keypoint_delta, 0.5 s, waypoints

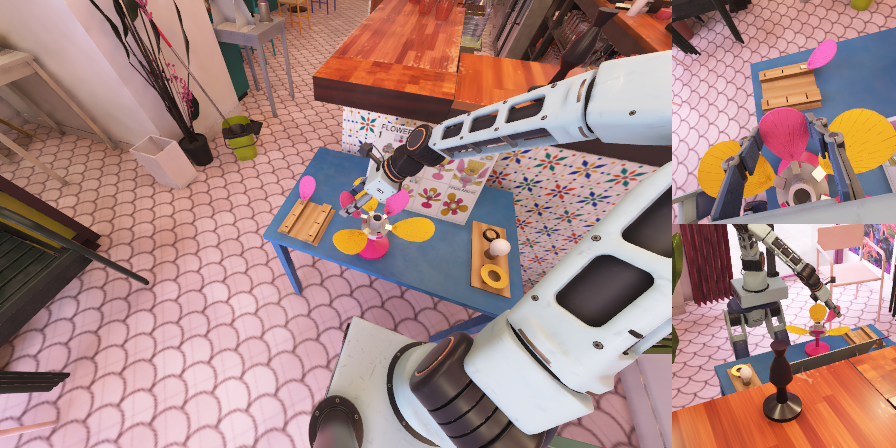R 41 522 437, -52 84 18, 31 -1 95, 64. Base. Camera 733, 0 83 56, 100 0 0

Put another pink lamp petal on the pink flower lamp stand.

R500516500503500506500500495 B500500500
